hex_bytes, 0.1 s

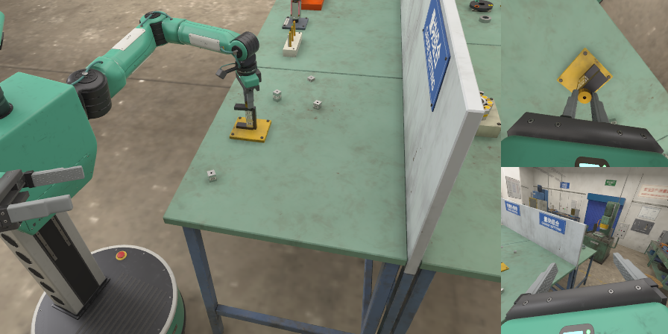R -292 410 401, 96 7 26, 27 -38 -88, 110. L -52 789 1147, 0 100 0, -32 0 95, 25. Base. Camera 916, -4 69 72, 100 6 0

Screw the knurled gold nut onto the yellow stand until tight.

8008008008008008000008007FF8007E7805A68FEE800800800
